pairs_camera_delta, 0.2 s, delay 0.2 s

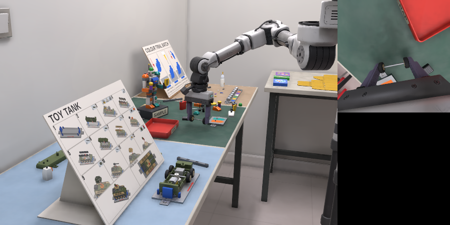R 123 26 1629, -1 96 29, -82 -17 55, 73. Base. Camera 520, 1 -96 -28

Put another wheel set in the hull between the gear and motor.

position x=-8 y=-48 z=-61 rotation rx=+0.0 ry=-1.1 rz=-0.7 grip=-5
